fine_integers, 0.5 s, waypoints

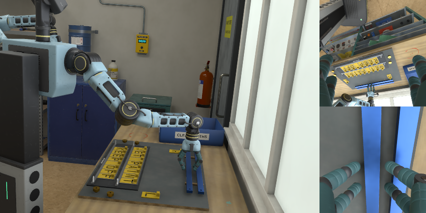R 282 -668 43, 0 0 -100, 38 -93 0, 35, tips 19 -26 131, 19 25 131, -19 26 131, -19 -26 131. L 302 139 445, -1 -34 -94, 100 0 -1, 112, tips 19 66 131, 19 -66 131, -19 -66 131, -19 66 131. Base. Camera -1061 -1124 652, 88 41 -23, 44 -90 7
28226,-66815,4270,30814,6038,-57,3476,1857,-2556,13097,1857,2540,13139,-1857,2620,13084,-1857,-2608,13081,30160,13910,44456,20379,20316,-3649,11170,1856,6610,13105,1857,-6606,13105,-1857,-6606,13105,-1857,6614,13101,0,0,0

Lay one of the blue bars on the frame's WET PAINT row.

28195,-66750,3451,30768,6108,-55,605,1857,-1569,13096,1857,1415,13089,-1857,1844,13079,-1857,-1854,13076,30143,13912,44462,20376,20312,-3653,11170,1856,6610,13105,1857,-6606,13105,-1857,-6606,13105,-1857,6614,13101,-3,-4,0
